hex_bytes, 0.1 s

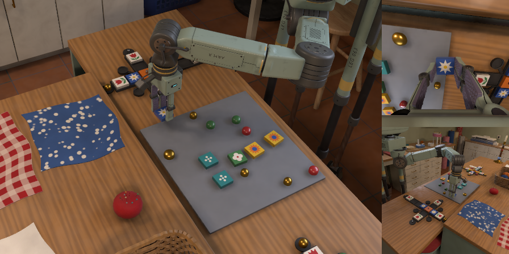R -25 992 1004, -1 100 0, -58 0 81, 39. Camera 1054, 4 73 69, 100 -5 0

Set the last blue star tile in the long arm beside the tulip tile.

7158D07EB8017F4830C06
